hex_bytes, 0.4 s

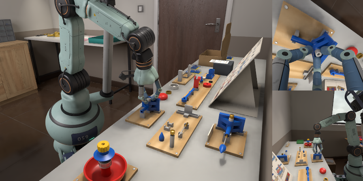R 43 345 741, 11 97 21, 52 -23 82, 19, tips 0 -21 146, 15 7 145, -15 7 145. Base. Camera 1202, -1 39 92, 100 2 0

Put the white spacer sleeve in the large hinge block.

8018017A3800800800BAD8008037FA84683F8137BB840813800800800
